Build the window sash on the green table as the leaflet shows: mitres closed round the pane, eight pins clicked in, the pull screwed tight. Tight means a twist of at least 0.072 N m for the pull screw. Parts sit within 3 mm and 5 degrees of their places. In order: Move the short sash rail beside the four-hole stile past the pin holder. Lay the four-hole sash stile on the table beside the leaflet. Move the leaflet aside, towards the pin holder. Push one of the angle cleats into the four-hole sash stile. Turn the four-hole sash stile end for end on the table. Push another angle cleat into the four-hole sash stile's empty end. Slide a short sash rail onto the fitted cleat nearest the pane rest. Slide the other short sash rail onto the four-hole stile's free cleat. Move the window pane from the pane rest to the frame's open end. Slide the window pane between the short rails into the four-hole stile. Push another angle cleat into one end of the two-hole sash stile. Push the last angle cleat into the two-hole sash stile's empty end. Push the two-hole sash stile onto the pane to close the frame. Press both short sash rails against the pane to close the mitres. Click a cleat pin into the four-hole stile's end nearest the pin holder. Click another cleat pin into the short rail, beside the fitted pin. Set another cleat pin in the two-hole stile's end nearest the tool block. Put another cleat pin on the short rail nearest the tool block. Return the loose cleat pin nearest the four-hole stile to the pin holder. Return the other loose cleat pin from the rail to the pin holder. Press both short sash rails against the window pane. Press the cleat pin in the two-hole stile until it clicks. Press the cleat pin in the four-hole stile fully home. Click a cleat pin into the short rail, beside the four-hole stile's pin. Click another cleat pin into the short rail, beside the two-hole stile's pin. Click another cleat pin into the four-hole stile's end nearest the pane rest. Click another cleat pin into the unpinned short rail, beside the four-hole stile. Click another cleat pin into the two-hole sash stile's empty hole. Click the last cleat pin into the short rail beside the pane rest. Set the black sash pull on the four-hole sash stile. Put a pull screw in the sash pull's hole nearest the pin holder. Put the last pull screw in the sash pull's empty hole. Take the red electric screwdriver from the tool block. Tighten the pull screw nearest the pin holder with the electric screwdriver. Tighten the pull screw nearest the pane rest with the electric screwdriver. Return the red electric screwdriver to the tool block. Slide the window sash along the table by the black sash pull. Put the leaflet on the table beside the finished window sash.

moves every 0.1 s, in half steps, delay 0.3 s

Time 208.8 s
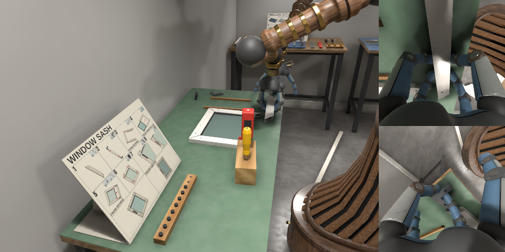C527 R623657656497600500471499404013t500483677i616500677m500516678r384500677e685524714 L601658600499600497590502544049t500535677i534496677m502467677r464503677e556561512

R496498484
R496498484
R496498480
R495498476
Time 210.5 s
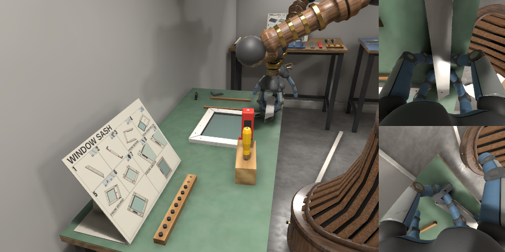C527 R619657646497600500471499404012t500483677i616500677m500515678r384500677e678528711 L601658600499600498590502544049t500535677i535496677m502467677r464503677e556561512

Rt500499500m500501500
Rt500499500m500501500
Rt500498500m500502500
Rt500498500m500502500
Rt500494500i507500497m500507500r493500497
Rt500493500i518500490m500509500r483500491
Rt500494501i520500489m500508501r483500490
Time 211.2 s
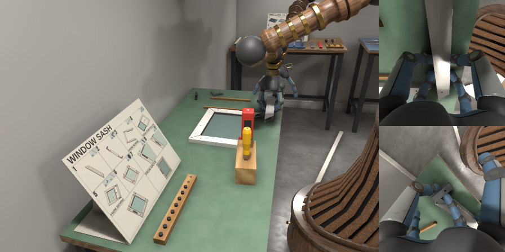C527 R619657646497600500471499404017t500481678i616500677m500518678r384500677e678528711 L601658600499600498590502544049t500535677i535496677m502467677r464503677e556561512

Ri516500490r484500489
R499498498498500501500i512500491m500505502r485500489
R501494502482498503500t500499500i510500492m500505502
R502490506464498508500m499505502r493500494
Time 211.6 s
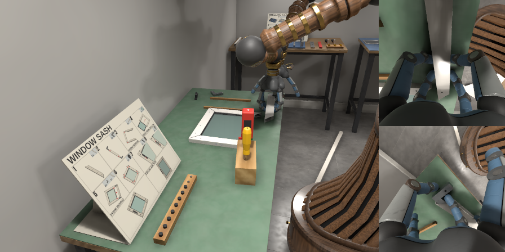C527 R619657646497600500471499404030t500474678i631500669m500524677r370500670e678528711 L601658600499600498590502544049t500535677i535496677m502466677r464503677e556561512

R500488511456500509500m499503501
R496488512454500509500m500500499
R487490511457500510500i501500499m500499499
R476494505468502511500r499500499
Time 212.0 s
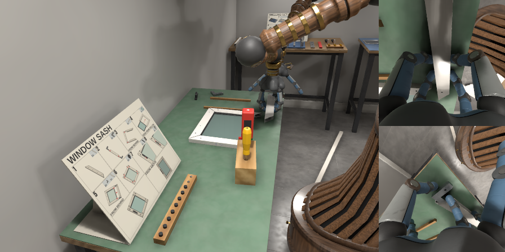C527 R619656646494599486472485405036t500472679i644500659m500528679r356500659e687527714 L601658600499600498590502544049t500535677i535496677m502467677r464503677e556561512

R474498493481502507500m500499500
R483500479493500503500e491520495
R491500471e479506495
R494498472e481508495
